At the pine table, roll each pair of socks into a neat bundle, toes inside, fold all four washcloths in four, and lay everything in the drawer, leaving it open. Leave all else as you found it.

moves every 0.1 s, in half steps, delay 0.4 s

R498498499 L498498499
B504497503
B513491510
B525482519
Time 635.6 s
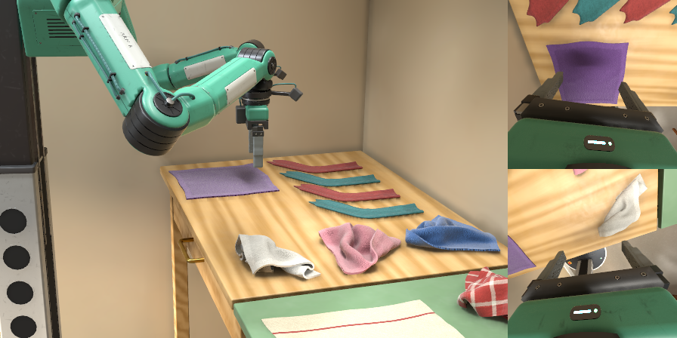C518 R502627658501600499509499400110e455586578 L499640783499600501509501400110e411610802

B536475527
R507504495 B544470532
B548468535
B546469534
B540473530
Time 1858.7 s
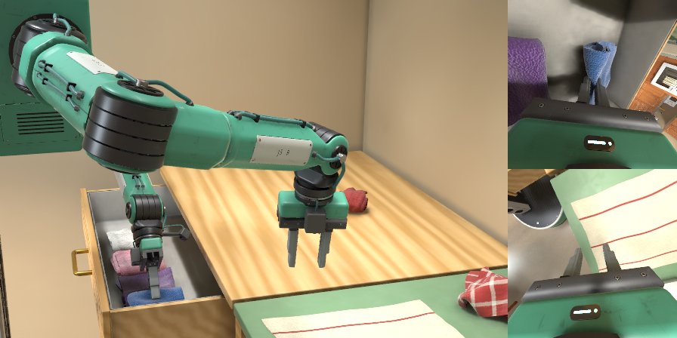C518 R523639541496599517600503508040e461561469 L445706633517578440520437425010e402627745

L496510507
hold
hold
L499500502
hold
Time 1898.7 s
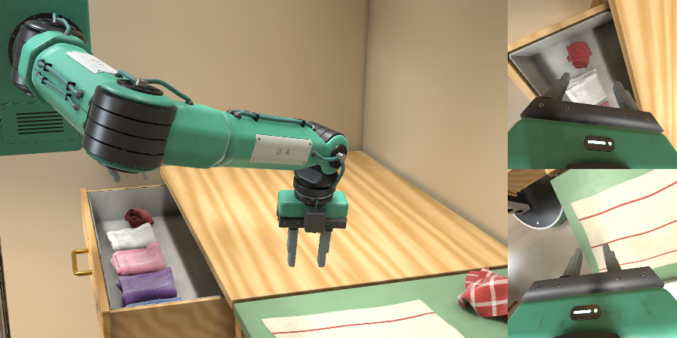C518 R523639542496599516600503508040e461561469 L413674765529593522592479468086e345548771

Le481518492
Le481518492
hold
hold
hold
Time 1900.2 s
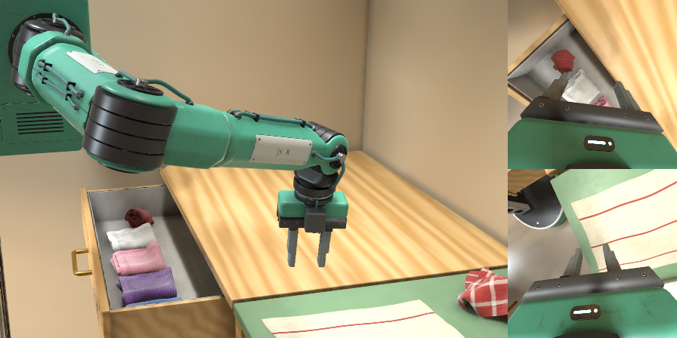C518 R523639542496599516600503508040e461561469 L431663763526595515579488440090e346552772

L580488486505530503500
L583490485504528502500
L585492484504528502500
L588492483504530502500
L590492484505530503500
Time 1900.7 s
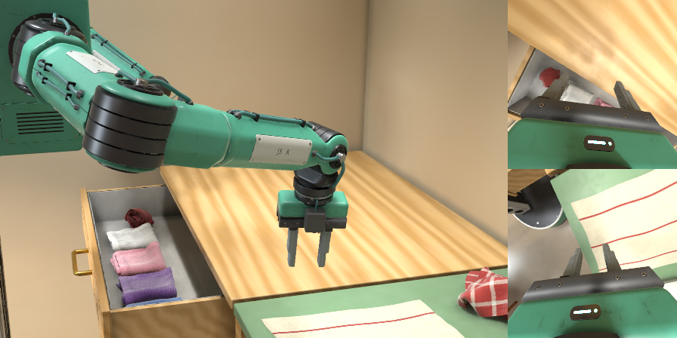C518 R523639542496599516600503508040e461561469 L451659760526596512560494420090e361558776

L591492483505528503500
L591492483504528502500e588512497
L590494484504530502503e588510492
L592494485505530503500e590508489
L590496484505528503500
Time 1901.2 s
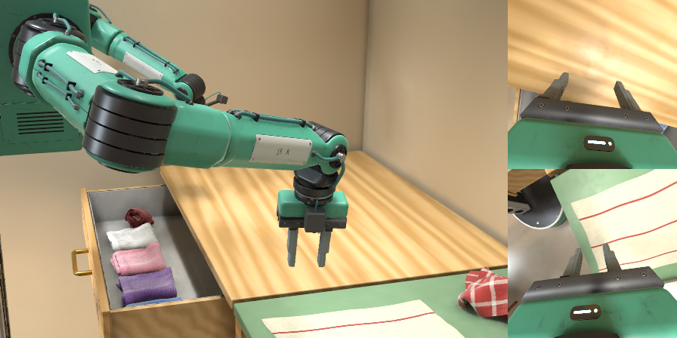C518 R523639542496599516600503508040e461561469 L476658756526596508536499407090e383564778

L591494487504528502500
L587496490504528502500
L586500491504524500500
L584504490503518499500
L585508493501514498500e581514463
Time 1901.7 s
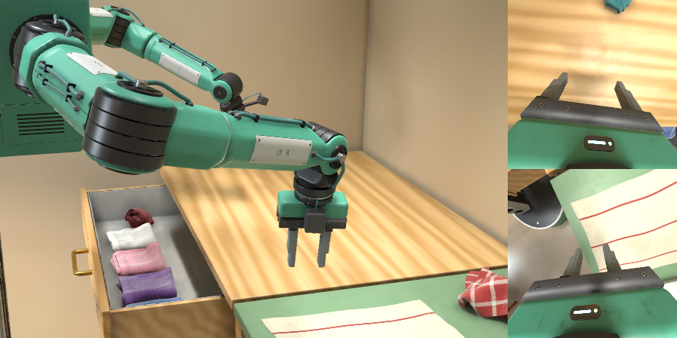C518 R523639542496599516600503508040e461561469 L501657753524597505509502400093e406566775

L585512493501512498500e581514459
L584518495503512499500e582520453
L584522495503512499500
L586522496501510498500
L579522497501510498500
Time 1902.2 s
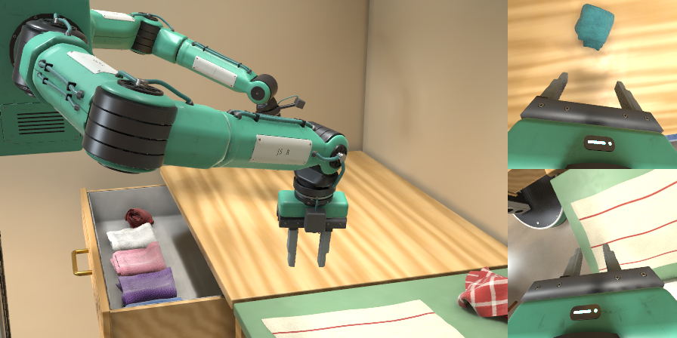C518 R523639542496599516600503508040e461561469 L523658751525597502493504400093e423569769

L546514499
L513502500
L498496504501500498500
hold
hold
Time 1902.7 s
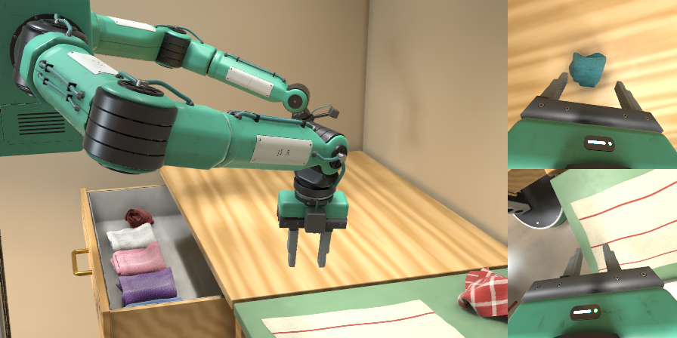C518 R524639542495599517600503508040e461561469 L546664750524597501483505402093e445577753

hold
hold
L498504504
L501510507500500500504
L502516508
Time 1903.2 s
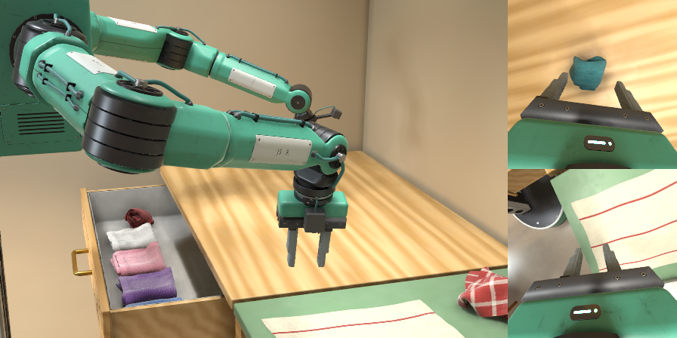C518 R523639542496599517600503508040e461561469 L546664750525597501482506402093e445577753

L503518506500498500504
L504518505
L504518505500500500500
L504520502
L502524501
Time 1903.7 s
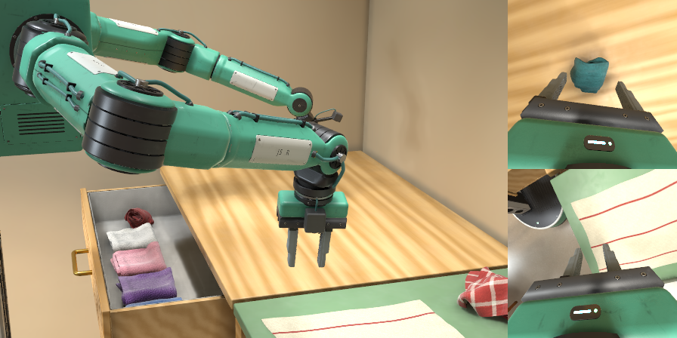C518 R523639542496599517600503508040e461561469 L547668751525597501483505402098e446580751

L504524502
L504526500
L505528498
L505528498
L503516499
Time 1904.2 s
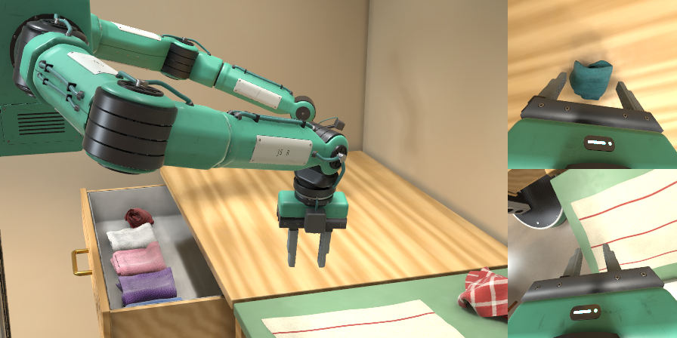C518 R523639542496599517600503508040e461561469 L548674752524597501483505402098e449584747

hold
hold
hold
hold
hold
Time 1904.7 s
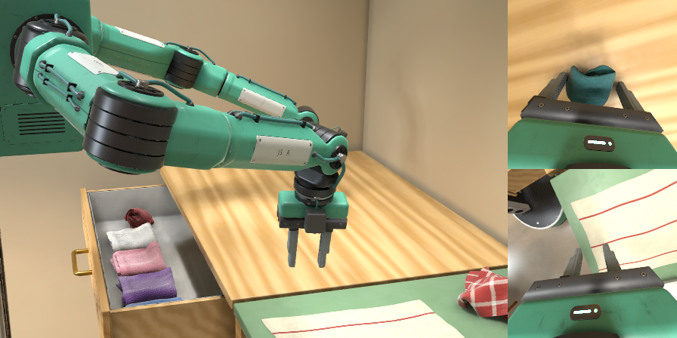C518 R524639542496599517600503508040e461561469 L550680752524597501483505402098e452588742

L496496500
hold
hold
L497498501
hold
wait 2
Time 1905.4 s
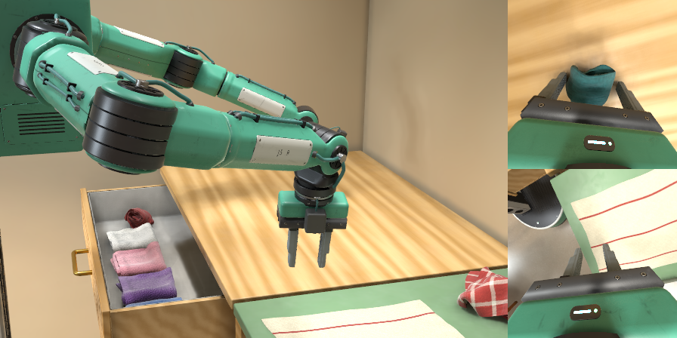C518 R523639542496599517600503508040e461561469 L550679752525597501483505402098e451588743

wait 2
L495498502500500500497e508496493
hold
L495498502500500500497
hold
L496498500500500500497
L496498500
L496498500498500499497
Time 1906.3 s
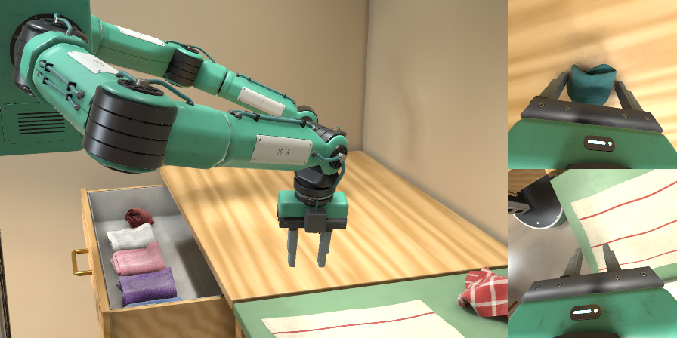C518 R523639542496599517600503508040e461561469 L550679752524597501483505402092e452587743

hold
L497498501500500500497
hold
L497498501501500498497
hold
